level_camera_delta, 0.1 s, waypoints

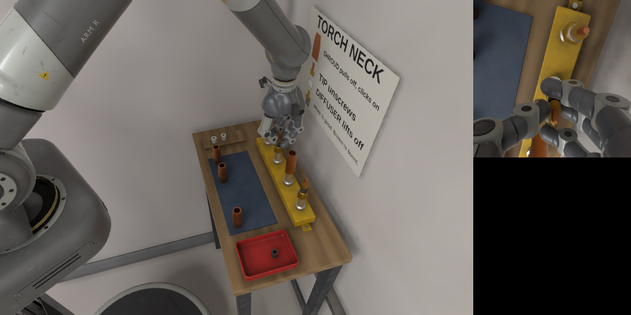R 106 610 654, 0 100 0, 88 0 47, 9, tips 0 -14 174, 30 -4 173, 0 18 178, -30 -4 173. Base. Camera 1611, -2 73 69, 100 3 0

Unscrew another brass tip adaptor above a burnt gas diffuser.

R502500502500442501491t500519490i500500500m500480493r500500500 B500500500
